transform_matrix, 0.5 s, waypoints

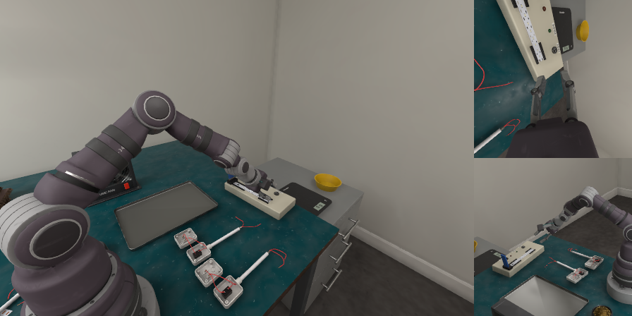R 429 18 99, 71 7 -70, 69 7 72, 28. Camera 60 -270 419, 59 69 -43, 76 -65 0
matrix: -0.103 0.692 0.715 0.429 0.995 0.073 0.073 0.018 -0.001 0.718 -0.696 0.099; gripper: 0.028

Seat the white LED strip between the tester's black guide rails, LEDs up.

matrix: -0.104 0.693 0.713 0.411 0.995 0.073 0.074 0.015 -0.001 0.717 -0.697 0.112
